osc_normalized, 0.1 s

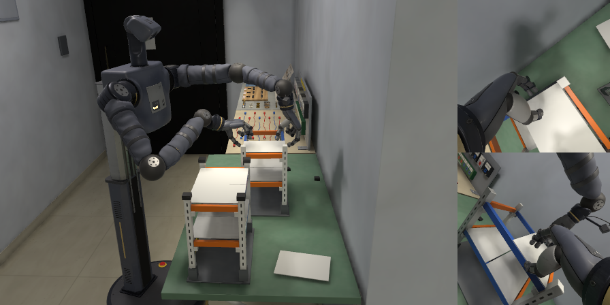R 494 60 311, 39 25 -89, 58 68 45, 40, tips 15 20 124, 24 74 125, 6 74 125, -10 40 66, -21 39 60. L 662 97 312, -44 -17 -88, -85 -25 47, 40, tips 15 -19 124, 24 -74 125, 6 -74 125, -10 -40 66, -21 -39 60. Base. Camera 1076 -1516 903, -36 86 -36, 93 37 -4

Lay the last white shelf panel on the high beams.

[0.000, 0.000, 0.009, 0.000, 0.000, 0.000, 0.17, 0.000, 0.000, 0.000, 0.000, 0.000, 0.000, 0.000, 0.000, 0.000, 0.000, 0.000, 0.000, 0.000, 0.000, 0.000, 0.006, 0.002, 0.019, 0.000, 0.000, 0.000, 0.16, 0.000, 0.000, 0.000, 0.000, 0.000, 0.000, 0.000, 0.000, 0.000, 0.000, 0.000, 0.000, 0.000, 0.000, 0.000, 0.000, 0.000, 0.000]
